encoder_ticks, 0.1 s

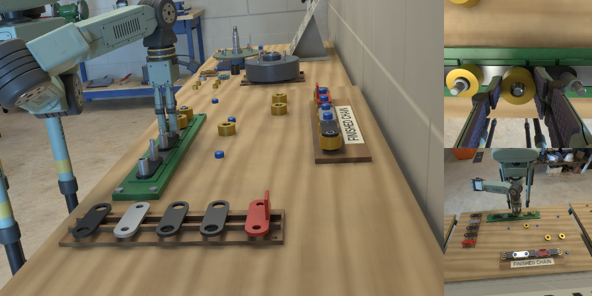R joints 71 106 -62 137 -59 96 65, 508 15 63, 0 0 -100, 11 -99 0, 42. Torso joints 581. Base. Camera 933 -1031 380, -26 90 -33, 96 25 -9
2855,3249,1339,3607,1377,3143,2791,42,581,0,0,2048

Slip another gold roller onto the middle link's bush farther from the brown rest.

2856,3239,1315,3623,1353,3128,2795,32,581,0,0,2048
